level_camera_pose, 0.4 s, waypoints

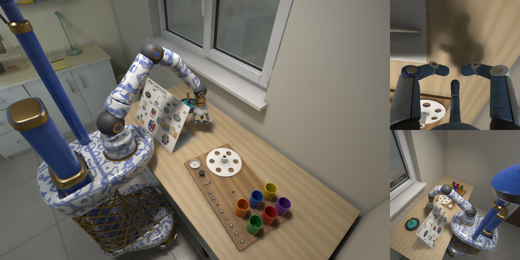R 43 849 941, 6 99 13, 92 -10 37, 26, tips 0 -21 132, 18 10 132, -18 11 132. Base. Camera 1675, 0 70 71, 100 0 0
R511712485506599513592490537026t500500500i500500500m500500500 B500500500

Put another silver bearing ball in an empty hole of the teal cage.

R522711449505599509591492541026
